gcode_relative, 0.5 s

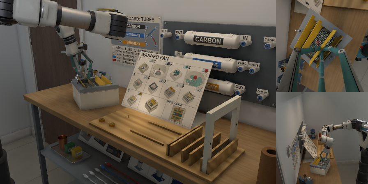R 507 -155 132, 22 -22 -95, -77 56 -31, 0, tips 0 -10 198, 3 1 199, -4 0 199. Base. Camera -600 -951 513, 86 39 -32, 41 -91 -1

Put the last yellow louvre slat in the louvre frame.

G91 G1 X1.0 Y-0.7 Z-8.1 A0.0 B0.0 C0.0 S4.0
M100 (thumb) 0.0 -2.1 1.0
M100 (index) 3.7 2.0 2.1
M100 (middle) -3.6 2.5 2.5
